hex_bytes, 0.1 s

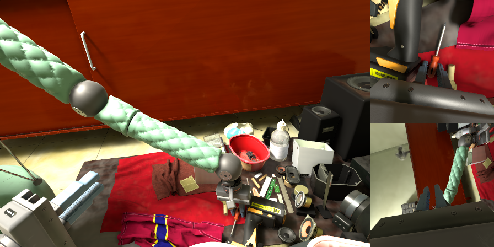R -181 270 275, 46 0 89, 0 100 0, 14. L 115 726 545, 15 99 -7, -90 17 40, 24. Camera 749, -5 52 85, 99 10 0

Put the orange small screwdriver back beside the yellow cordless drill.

800800800800800800DF38028027AF800800800C7F
